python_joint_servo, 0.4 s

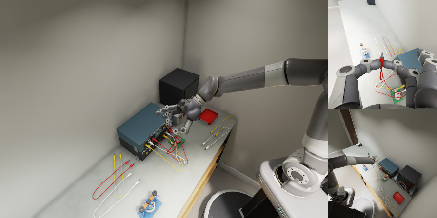R joints 69 7 19 116 44 55 -31, 535 -300 422, 73 14 -67, 26 -96 9, 4, tips 0 -16 158, 30 99 174, 0 11 161, -30 100 174. Torso joints 822. Base. Camera 671 211 1017, -15 -73 -67, -98 20 -1
arm.servo_j([1.197, 0.122, 0.324, 2.032, 0.768, 0.959, -0.540])
arm.gripper.move(0.004)
arm.move_thumb(0.000, -0.016, 0.158)
arm.move_index(0.030, 0.099, 0.174)
arm.move_middle(0.000, 0.011, 0.161)
arm.move_ring(-0.030, 0.100, 0.174)
torso.move(0.822)
base.move(0.000, 0.000, 0.000)

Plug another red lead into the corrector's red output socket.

arm.gripper.move(0.000)
arm.move_thumb(0.000, 0.005, 0.143)
arm.move_index(0.030, 0.097, 0.175)
arm.move_middle(0.000, -0.022, 0.135)
arm.move_ring(-0.030, 0.097, 0.175)
